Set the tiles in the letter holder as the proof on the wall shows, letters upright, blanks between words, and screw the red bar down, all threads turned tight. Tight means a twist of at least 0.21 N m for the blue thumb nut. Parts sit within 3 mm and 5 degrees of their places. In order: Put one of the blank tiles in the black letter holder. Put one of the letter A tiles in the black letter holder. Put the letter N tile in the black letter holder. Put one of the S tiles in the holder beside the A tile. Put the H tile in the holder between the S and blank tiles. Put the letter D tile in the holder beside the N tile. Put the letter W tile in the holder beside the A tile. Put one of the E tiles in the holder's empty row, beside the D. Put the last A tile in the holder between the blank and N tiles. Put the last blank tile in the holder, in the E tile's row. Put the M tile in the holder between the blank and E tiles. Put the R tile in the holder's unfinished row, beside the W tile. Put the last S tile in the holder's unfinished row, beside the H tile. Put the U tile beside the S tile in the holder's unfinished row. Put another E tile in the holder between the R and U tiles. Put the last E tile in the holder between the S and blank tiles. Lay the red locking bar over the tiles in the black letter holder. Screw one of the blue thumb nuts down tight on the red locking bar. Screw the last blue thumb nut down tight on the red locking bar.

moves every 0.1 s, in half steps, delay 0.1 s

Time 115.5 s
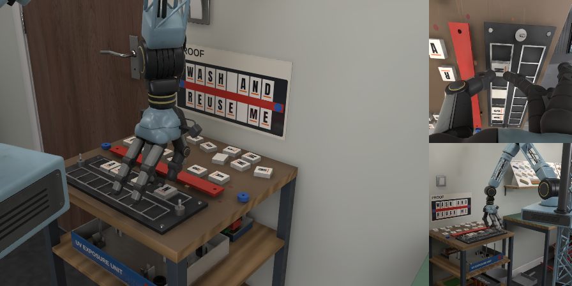C524 R480619470500600500438500421021t500476674i530620661m500520676r470620661e491448415

hold
R507488503500506500500t500499500m500501500
R518478509500512500500t500496500m500503500
R541478521500526500500t500493500m500506500
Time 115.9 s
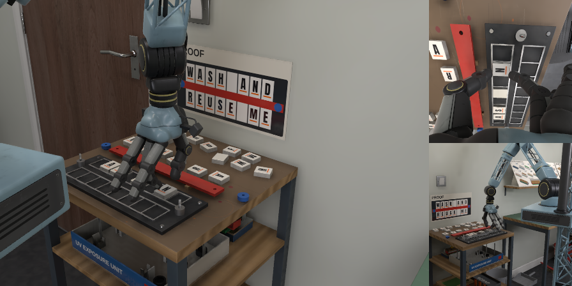C524 R482617471500600500435500424035t500470676i530625657m500528678r470624657e492447413

R562486534500540500500t500494500m500506500
R585494547500550500500
R601498555500558500500
R607502560500560500500
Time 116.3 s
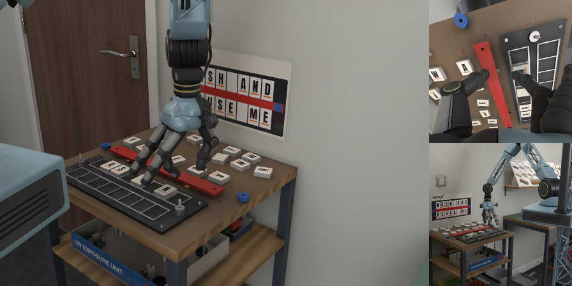C524 R499615480500600500413500451047t500464676i530625657m500534678r470624657e497451413

R611504562501560498500
R612508560501560498500
R612514560503560499500
R606518558503558499500
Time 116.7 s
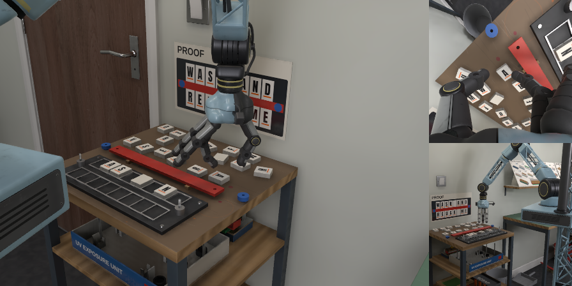C524 R523617492499600500400499494047t500464676i530625657m500534678r470624657e504461417

R595520553501554496500
R573518542501542496500
R551518529501530498500
R529514514501516498500
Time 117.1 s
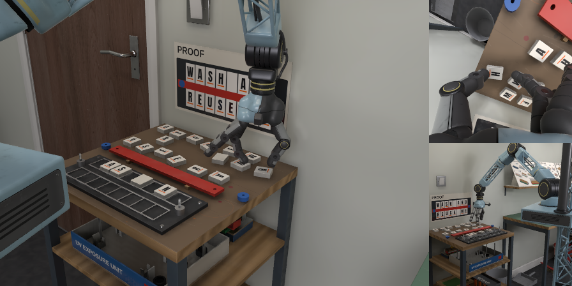C524 R539621501499600499404499527047t500464676i530625657m500534678r470624657e508471424

R510510506
R502506501
hold
hold
